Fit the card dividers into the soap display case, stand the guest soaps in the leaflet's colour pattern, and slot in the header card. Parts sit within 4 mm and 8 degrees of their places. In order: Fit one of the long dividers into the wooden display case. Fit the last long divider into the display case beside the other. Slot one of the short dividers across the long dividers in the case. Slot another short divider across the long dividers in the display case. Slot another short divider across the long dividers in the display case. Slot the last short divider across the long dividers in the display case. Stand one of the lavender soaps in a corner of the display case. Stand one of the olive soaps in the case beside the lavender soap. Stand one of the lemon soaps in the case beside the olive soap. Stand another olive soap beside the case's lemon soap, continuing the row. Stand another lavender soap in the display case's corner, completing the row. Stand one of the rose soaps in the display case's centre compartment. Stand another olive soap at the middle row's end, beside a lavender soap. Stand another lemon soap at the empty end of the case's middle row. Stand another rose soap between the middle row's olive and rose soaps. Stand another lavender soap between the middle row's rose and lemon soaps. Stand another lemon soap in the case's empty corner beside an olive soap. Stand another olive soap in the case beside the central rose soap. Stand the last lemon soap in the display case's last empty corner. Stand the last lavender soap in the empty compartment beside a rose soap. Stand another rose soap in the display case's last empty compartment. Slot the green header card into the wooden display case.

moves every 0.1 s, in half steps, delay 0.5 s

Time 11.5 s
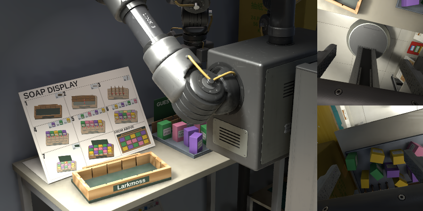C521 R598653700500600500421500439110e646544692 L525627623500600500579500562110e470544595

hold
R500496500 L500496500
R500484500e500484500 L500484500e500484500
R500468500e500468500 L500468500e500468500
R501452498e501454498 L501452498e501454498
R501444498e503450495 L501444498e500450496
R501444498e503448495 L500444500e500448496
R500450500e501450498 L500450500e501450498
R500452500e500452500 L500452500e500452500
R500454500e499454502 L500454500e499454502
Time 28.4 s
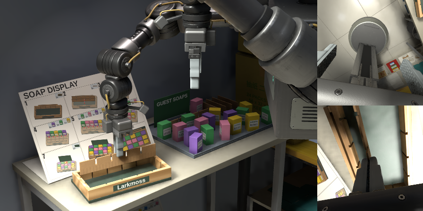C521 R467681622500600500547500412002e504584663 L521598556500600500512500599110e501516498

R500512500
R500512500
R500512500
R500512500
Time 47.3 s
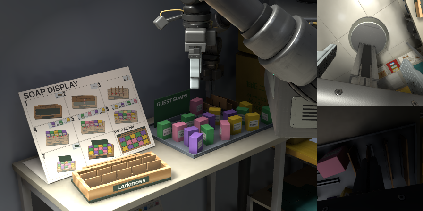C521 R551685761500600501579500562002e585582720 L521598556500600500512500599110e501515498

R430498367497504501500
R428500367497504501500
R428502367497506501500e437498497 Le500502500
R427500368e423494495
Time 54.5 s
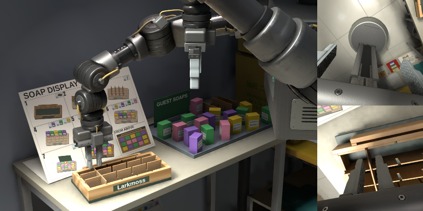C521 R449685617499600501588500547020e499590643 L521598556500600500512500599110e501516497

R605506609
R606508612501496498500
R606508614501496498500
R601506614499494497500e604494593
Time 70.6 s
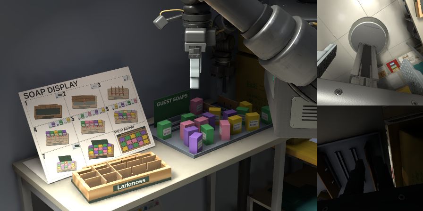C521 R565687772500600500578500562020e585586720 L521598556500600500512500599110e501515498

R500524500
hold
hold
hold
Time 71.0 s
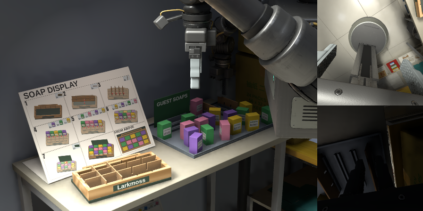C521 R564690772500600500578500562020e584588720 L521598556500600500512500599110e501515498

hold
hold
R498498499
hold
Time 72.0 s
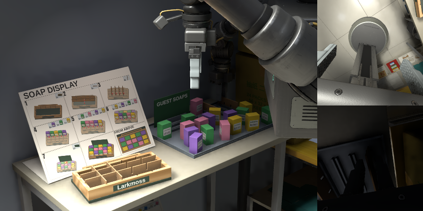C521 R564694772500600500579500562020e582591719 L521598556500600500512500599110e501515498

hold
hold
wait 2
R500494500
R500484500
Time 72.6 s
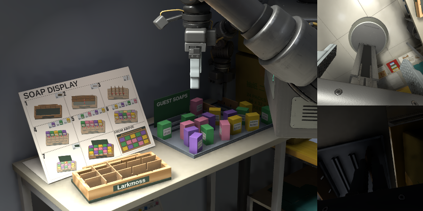C521 R564694772500600500578500562003e582591719 L521598556500600500512500599110e501515498

R501468498
R501450498
R497438492
R492438485
R478448463
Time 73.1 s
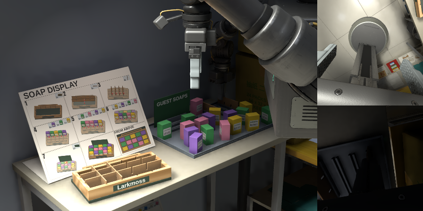C521 R564693772500600500578500562002e582590719 L521598556500600500512500599110e501515498

R459458437498502499500
R440470407
R428480391499504502500
R422490379499504502500
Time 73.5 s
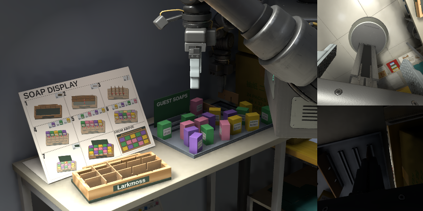C521 R564682771500600500578500562002e588583720 L521598556500600500512500599110e501515498

R420498378497506501500
R420500378498506499500
R420502378
R421502377497504501500
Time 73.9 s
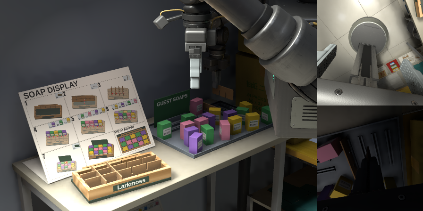C521 R555676759500600500579499561002e594579720 L521598556500600500512500599110e501515498

R421500377497504501500e433500497 Le500502500
R422500379497506501500e420496496
R419498380500506500500
R422500379
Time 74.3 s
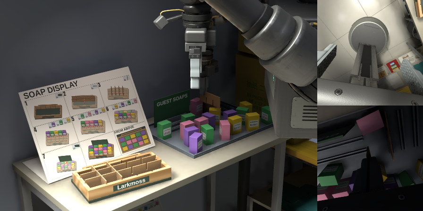C521 R539675733500600501581499558002e592579721 L521598556500600500512500599110e501515498

R420500378500504500500
R420500378498504499500
R423500377498504499500
R422498379500504500500e383502452
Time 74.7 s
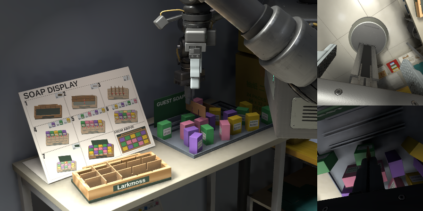C521 R525675713500600500583500556002e582579720 L521598556500600500512500599110e501516498

R422500379499506502500 Le500500500
R421498381
R421498381498504499500
R424502380500504500500
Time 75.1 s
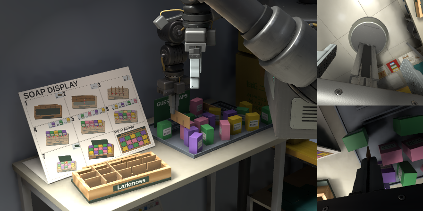C521 R508675687500600500585500553002e556581714 L521598556500600500512500599110e501516498

R421500381500506500500
R421500381
R423504382499504502500
R433508398
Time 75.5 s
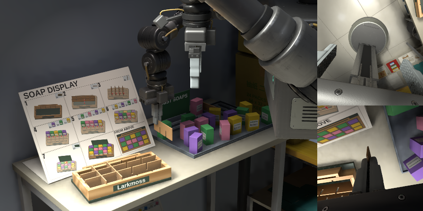C521 R495675667500600500586500551002e539580705 L521598556500600500512500599110e501515498

R446514417
R465516448
R482520472
R492516489
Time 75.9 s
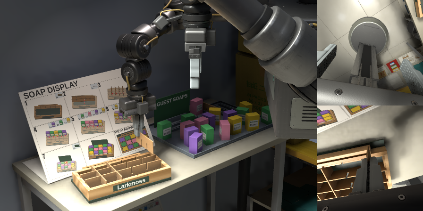C521 R479675641501600500588499548002e516583683 L521598556500600500512500599110e501516498

R499510497
hold
hold
hold
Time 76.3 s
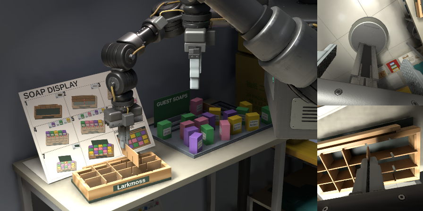C521 R471678629500600500588500548002e509586672 L521598556500600500512500599110e501516498

hold
R499500502503500499500
R499504502
R500508500
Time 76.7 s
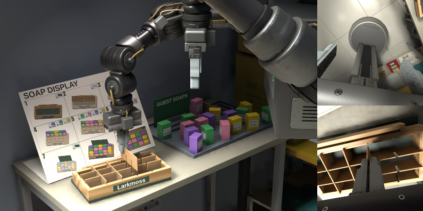C521 R470680628500600500588500548002e508587670 L521598556500600500512500599110e501516498

R501512498
R500512500
R502512501
R502512501
R500514500
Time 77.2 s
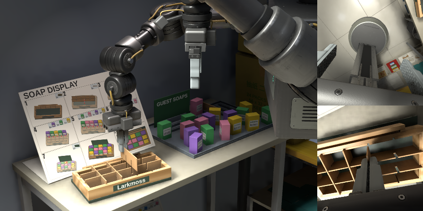C521 R470680629500600501588499548002e508587670 L521598556500600500512500599110e501516498

R500514500
R500512500
R500512500
R500512500
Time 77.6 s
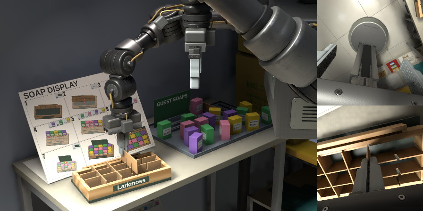C521 R471683629500600501588499548002e508589669 L521598556500600500512500599110e501516498

R500512500
R500512500
R500514500
R500514500
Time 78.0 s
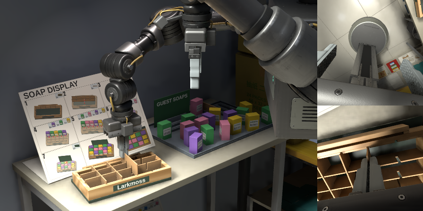C521 R470686629500600501588499548002e508591669 L521598556500600500512500599110e501516498

R500514500
R500512500
R500512500
R500512500
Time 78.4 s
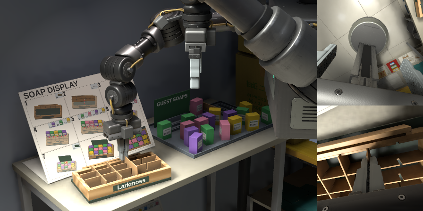C521 R470688629500600501588500548002e508592668 L521598556500600500512500599110e501516498

R501510498
hold
hold
hold
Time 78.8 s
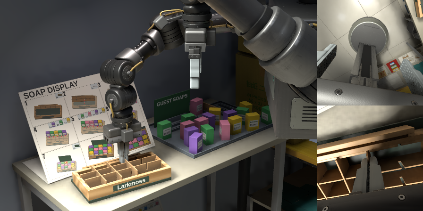C521 R470691629500600501588499548002e508594668 L521598556500600500512500599110e501516498

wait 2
R500502500
hold
R501502498
hold
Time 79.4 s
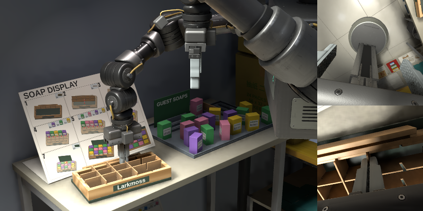C521 R470692629500600501588499548002e508595667 L521598556500600500512500599110e501516498

hold
hold
R500502500502500501518
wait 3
R500492500
R500476500
R505456504e501464516
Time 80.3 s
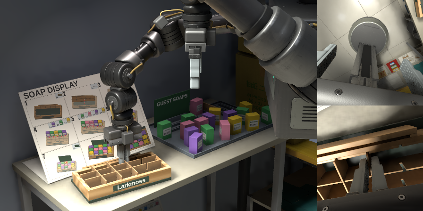C521 R471692629500600501588499548020e508595667 L521598556500600500512500599110e501516498

R511440514500502500500
R528436535500512500500
R545444559498528499500
R564464581498548499500e554466587
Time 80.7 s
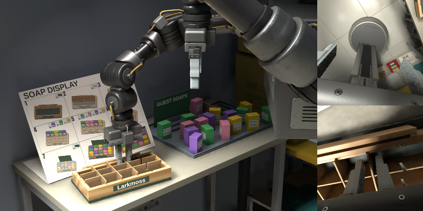C521 R470691629500600501588499548020e508595667 L521598556500600500512500599110e501516498

R569482592498564499500e564472590
R573494594498574499500
R572502596498578499500
R573506594500580500500
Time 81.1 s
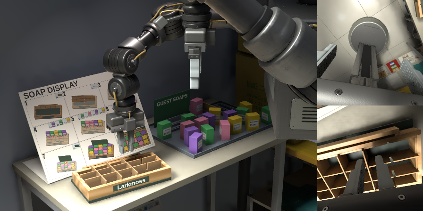C521 R474681633500600501590500543020e509588672 L521598556500600500512500599110e501516498

R572506596500580500500
R573506594501580498500
R572506596498580499500
R574506597500580500500
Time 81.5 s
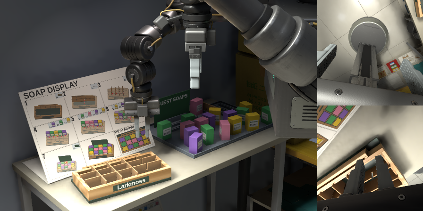C521 R487677650500600500600500502020e521583689 L521598556500600500512500599110e501515498

R572506596500578500500e599494549
R571506593500578500500e598492542
R571506593500578500500e602492537
R573506594500578500500
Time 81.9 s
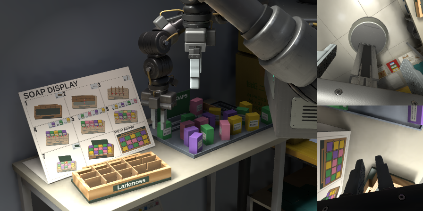C521 R500678668500600501587500451020e538584704 L521598556500600500512500599110e501516498

R572506596500578500500
R572506596500578500500
R572506596500578500500
R571506593500578500500
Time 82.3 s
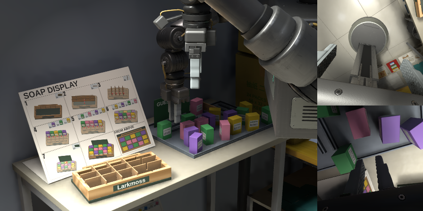C521 R514680687500600500550500414020e558584714 L521599556500600500512500599110e501516498

R571506593500578500500
R572506596500580500500
R572506596502578501500
R572510596502570501500
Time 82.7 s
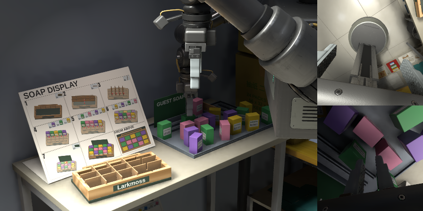C521 R530681708500600500493500400020e581582720 L521598556500600500512500599110e501516498

R571514593502558501500
R558518578500540500500
R541520555500522500500
R520518527
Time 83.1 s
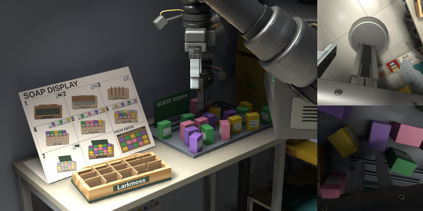C521 R542682723500600500450500414020e592580720 L521598556500600500512500599110e501516498

hold
hold
hold
hold
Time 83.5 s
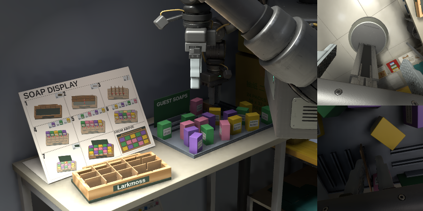C521 R554685740500600500423500437020e599579720 L521598556500600500512500599110e501516498

R500500500
hold
R500506500
R501516498
